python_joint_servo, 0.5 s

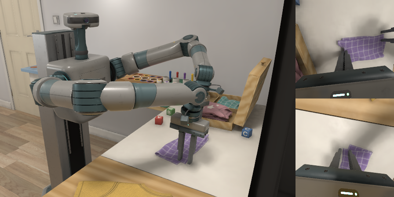R joints 104 24 -104 83 -73 85 -33, 661 -116 16, -7 0 -100, -100 0 7, 28. L joints 112 31 -114 99 -66 62 59, 620 93 25, 1 -26 -97, 1 -97 26, 3. Torso joints 465. Base. Camera 980 -897 549, -49 80 -33, 85 52 -1
right.servo_j([1.810, 0.410, -1.814, 1.448, -1.277, 1.491, -0.579])
right.gripper.move(0.028)
left.servo_j([1.952, 0.544, -1.984, 1.725, -1.145, 1.090, 1.037])
left.gripper.move(0.003)
torso.move(0.465)
base.move(0.000, 0.000, 0.000)

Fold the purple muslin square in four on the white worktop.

right.servo_j([1.806, 0.418, -1.815, 1.474, -1.283, 1.484, -0.569])
right.gripper.move(0.009)
left.servo_j([1.951, 0.543, -1.983, 1.724, -1.144, 1.090, 1.036])
left.gripper.move(0.004)
